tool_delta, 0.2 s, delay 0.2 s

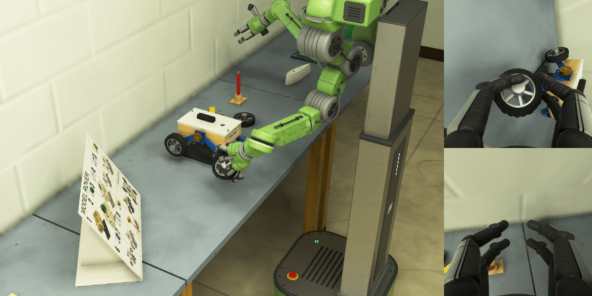R 85 1034 2589, -60 65 46, 61 -1 79, 30, tips 19 -23 146, 18 23 146, -18 23 147, -18 -23 146. L 2 1189 1794, -48 71 52, -30 -69 66, 19, tips 18 38 146, 18 3 139, -18 -48 147, -18 48 147. Base. Camera 1293, 0 53 85, 100 0 0

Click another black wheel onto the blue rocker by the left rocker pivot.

R500499500500500500499i500500500m500500499r500500500 L517513555486459463501i500499499m500517499r500484499 B500500500
